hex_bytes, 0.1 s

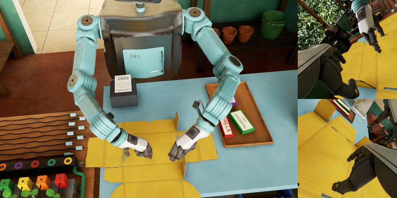R -75 905 551, 0 100 0, 99 0 -10, 48, tips 18 5 124, 15 91 126, 6 43 74. L 80 842 505, -17 97 -16, 75 23 61, 32, tips 16 -14 108, 15 -79 109, 6 -43 74. Base. Camera 1796, -3 73 68, 100 4 0

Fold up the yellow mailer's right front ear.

8277B871D7EA7F582D8247ED8047F18008008008008008008DA8087DE7A58128B8A0980281581D8057E881E800800800800800800
